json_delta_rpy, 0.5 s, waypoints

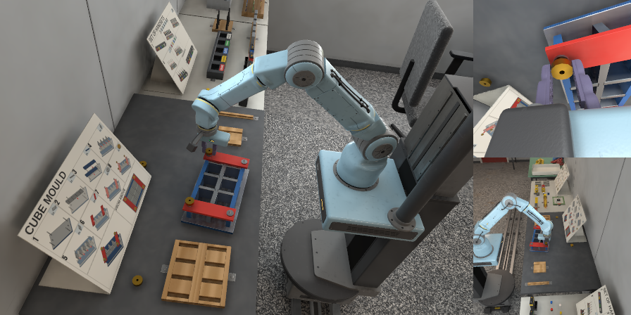R 611 17 94, 0 0 -100, -98 18 0, 25. Base. Camera 511 857 928, -1 -70 -71, -99 -8 10

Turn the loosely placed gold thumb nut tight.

{"arm": {"position": {"x": -9.4, "y": -10.1, "z": -1.1}, "rotation": {"roll": 0.1, "pitch": 0.0, "yaw": -65.2}, "grip": 0.00}}
